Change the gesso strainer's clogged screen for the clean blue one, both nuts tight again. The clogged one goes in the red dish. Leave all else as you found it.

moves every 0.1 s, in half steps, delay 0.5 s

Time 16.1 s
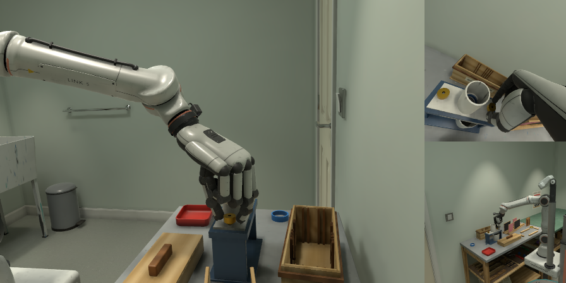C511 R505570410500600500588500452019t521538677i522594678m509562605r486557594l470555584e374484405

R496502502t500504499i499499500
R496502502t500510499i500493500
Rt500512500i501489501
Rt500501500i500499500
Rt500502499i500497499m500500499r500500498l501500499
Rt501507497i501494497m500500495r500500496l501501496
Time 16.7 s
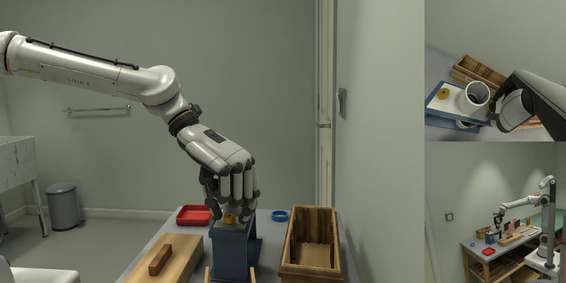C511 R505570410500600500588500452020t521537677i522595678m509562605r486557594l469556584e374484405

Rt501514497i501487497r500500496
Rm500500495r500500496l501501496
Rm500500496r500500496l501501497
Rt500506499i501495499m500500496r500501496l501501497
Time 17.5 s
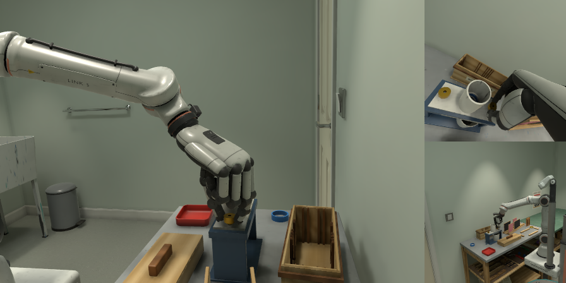C511 R505571410500600500588500453007t522546676i522587678m509562599r486557589l470557580e374484405

R491452505500502500500
R482440514
R466440530500506500500i500495498
R451452546499508502500t500506498i500493498m500500499r499501499
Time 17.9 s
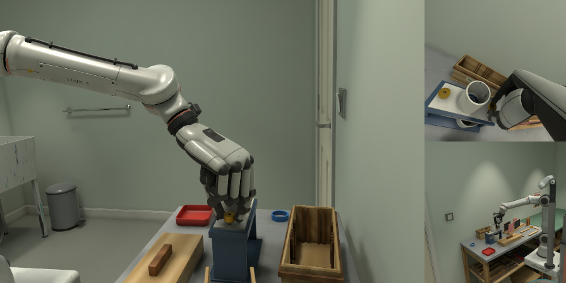C511 R505569410500600500588500453008t522546677i522588678m509562594r486558584l469558576e373484405

R442476561499512502500t500508498m500500498r499501498l500500499
R440502572500516503500t500509498i501492498m500501498
R448532576500518503500t501510497i502490497m500501498r500501498l500501498
R461558571500516503500t501511497i502489497
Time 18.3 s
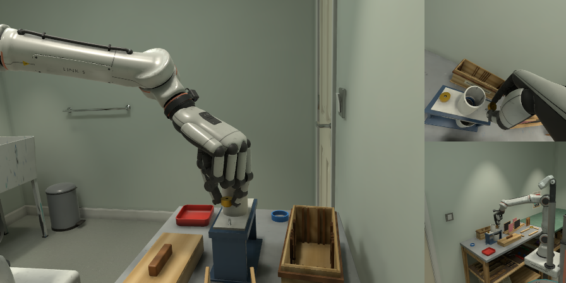C511 R502558413500600500587500451008t522546677i522588678m509563592r486560582l469559574e369484404

R475578564500514503500
R484588559502510501500
R489592553503508502500
R490594548503506502500
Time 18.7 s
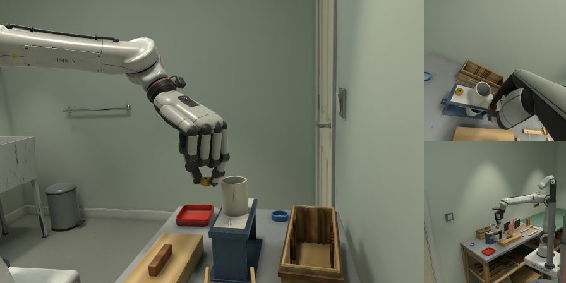C511 R491555427501600500582499442008t521547676i522588678m509564590r486560581l469559573e365484402

R492594545502504501500
R495590542502504501500
R495582535
R496570525501502498500
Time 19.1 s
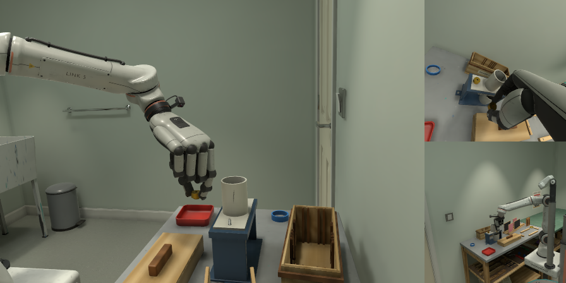C511 R486571440501600499576499435007t522547676i522588678m509564589r486561580l469560572e373484406

R496550515
R498530503t500508498i501491498
R498512499t500503499i500497499
R500502497502500501500t500499500i500501500
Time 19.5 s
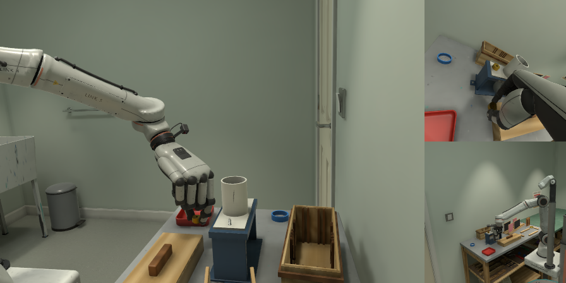C511 R485592450499600499573500432007t522547676i522588678m509564589r486561580l469560572e383486414

Rt500499500i500502500
Rt500498500i500502500
Rt500498500i500503500
Rt501495500i500505500
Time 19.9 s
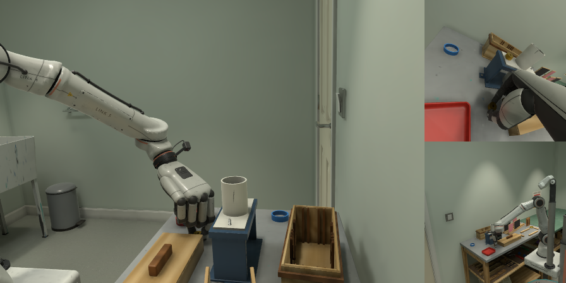C511 R484601453500600499573499431008t521547676i522588678m509564589r486561580l469560572e386487417

Ri500506500
Rt501495501i500506501
R497498498t500496501
R497488498i499504501
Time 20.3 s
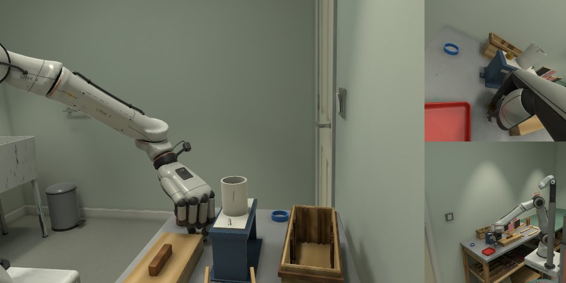C511 R485601453500600500573500431010t521545676i522589677m509564589r486561580l469560572e386487417

R500474497t500491500i499509501m500498506r500499502l501497503
R500456497498500499500t500488500i499511500m500499508r501497509l500498504
R504442495497500498500t500485500i500514500m500500508r500499507l500497508
R509426495492500494500t500488500m499500509r500499504l500499505
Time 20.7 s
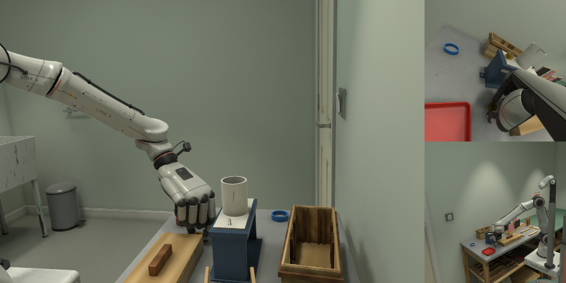C511 R485601453500600500573500431015t522542676i523593677m509564589r486561580l469560572e386487417

R515420491486500489500m499499507r499500503
R517424491482500484500m500499506l501500502
R519438489479502481500r500500503l501500502
R519452492475502480500r500500503l501500502
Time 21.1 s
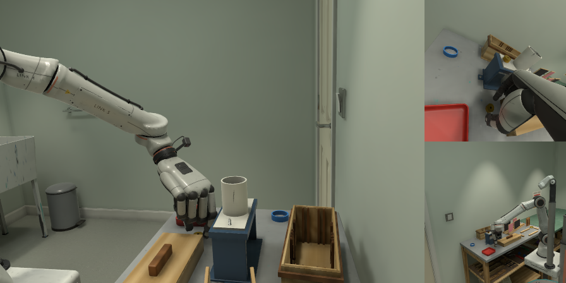C511 R484595453500600499572499431031t522531677i521604678m509563596r487558585l469557576e383486415

R519470495475500480500r500500503l501500502
R522482495476500479500l500500502
R523490493478500480500r500499502
R526498493480500484500l500499502
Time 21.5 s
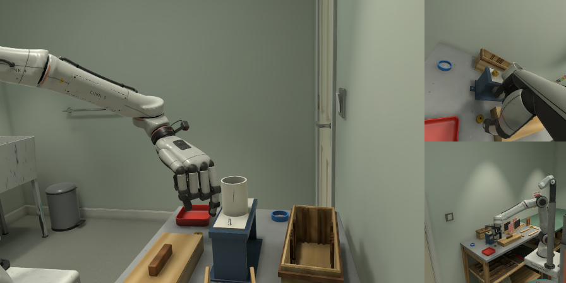C511 R489579451510599489572485432044t522521677i522611678m509562605r486558589l469556581e381485414

R525506491484500488500l501499501
R516514492
R507516495
hold
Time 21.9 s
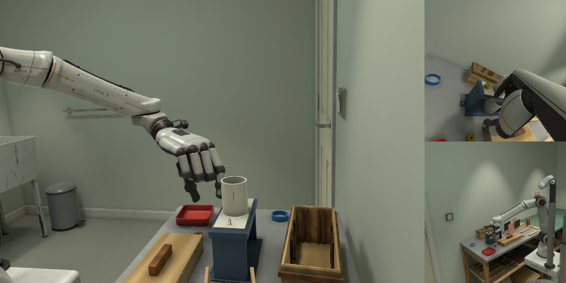C511 R494572448524593472567463436044t522521677i522611678m509562605r486558593l469556583e384487418

R498502499
hold
hold
hold
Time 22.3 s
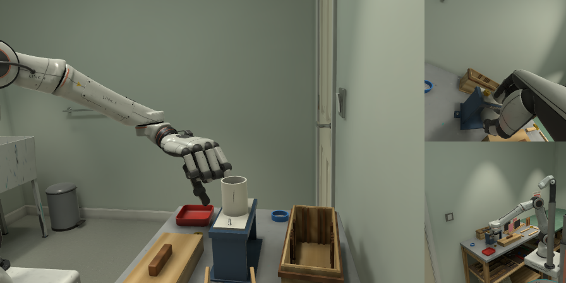C511 R499573447530588464564453440044t522521677i522611678m509562605r486557594l470555585e388488422

R500506497
R501512496501500498500
R501512496
R507508498
R536504500
R561500507
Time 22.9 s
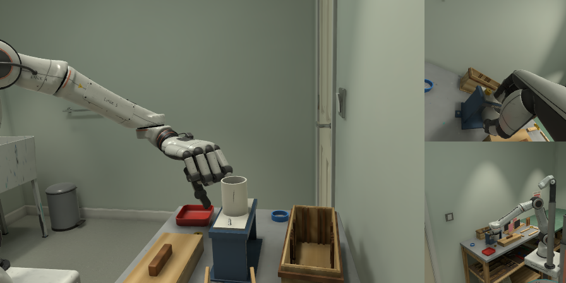C511 R499574447530588464564453440044t522521677i522611678m509562605r486557594l470555585e388488422

R545500536
R506498566
R451496558
R416496525i500489499
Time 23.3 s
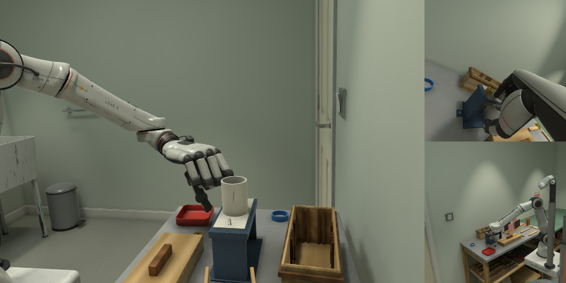C511 R501577446531588464564453439044t522521677i522611678m509562605r486557594l470555585e391489424

R442496464i498492499
R498498422i499499500
R547500438i500502500
R566498484
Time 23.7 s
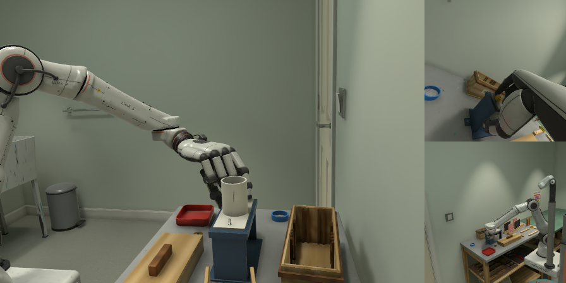C511 R507577455530588464564453439048t522521677i522619678m509562605r486557594l470555585e395492429

R545498536
R508498567
R452496561
R416496528i500489500
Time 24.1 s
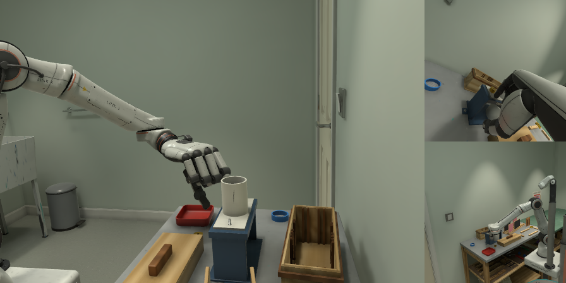C511 R500577447531588464564453439044t522521677i521610678m509562605r486557594l470555585e390489423

R440496466i498492500
R497498423i499498500
R546500439i500502500
R565498485i500502500
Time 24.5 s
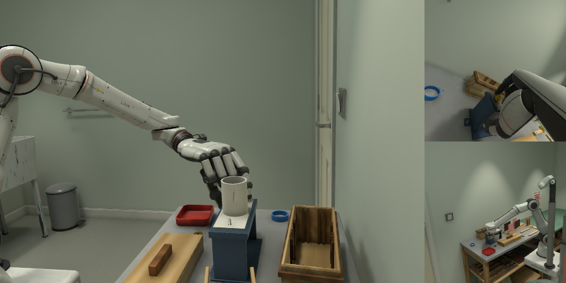C511 R508577455530588464564453439048t522521677i522619678m509562605r486557594l470555585e395491429

R546498539i500502500
R507498569
R452498561i501494500
R416496528i500489500
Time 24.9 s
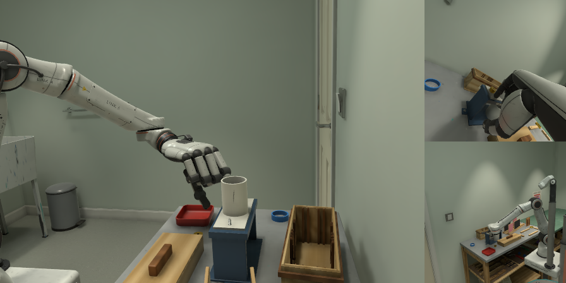C511 R500577447531588464564453439044t522521677i521610678m509562605r486557594l470555585e390489423

R439496464i498489500
R497496423i500497500
R546500442i500501500
R567498487i500503500
